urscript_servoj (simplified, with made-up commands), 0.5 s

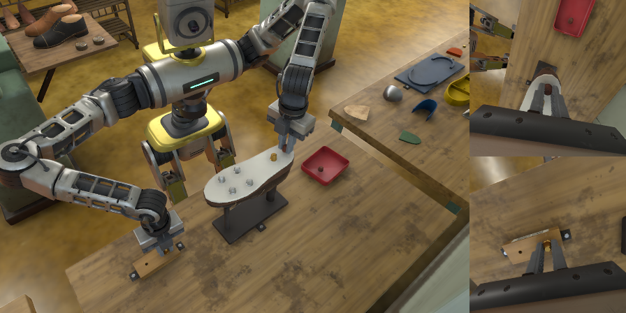R joints 105 65 -120 118 88 -73 51, 376 -284 34, 0 0 -100, 1 100 0, 16. L joints 147 18 -134 105 -38 67 157, 388 93 228, 0 0 -100, 97 23 0, 14. Torso joints 407. Base. Camera 820 -358 862, -56 37 -74, 55 83 1
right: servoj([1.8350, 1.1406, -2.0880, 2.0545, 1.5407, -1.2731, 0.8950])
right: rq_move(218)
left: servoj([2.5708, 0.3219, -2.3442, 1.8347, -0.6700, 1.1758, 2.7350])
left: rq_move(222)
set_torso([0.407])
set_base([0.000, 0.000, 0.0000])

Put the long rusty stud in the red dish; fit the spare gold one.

right: servoj([1.8575, 1.1489, -2.0710, 2.0628, 1.5628, -1.3040, 0.8908])
right: rq_move(255)
left: servoj([2.5883, 0.3424, -2.3245, 1.8192, -0.6642, 1.2232, 2.6944])
left: rq_move(255)
